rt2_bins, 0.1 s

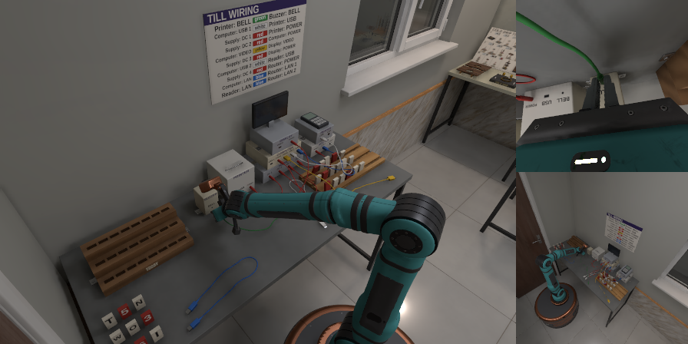R 621 321 845, 64 18 -75, -28 96 0, 9. Camera -261 519 1807, 71 -29 -64, -38 -93 0

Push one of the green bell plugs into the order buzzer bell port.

0 128 128 128 128 128 128 255
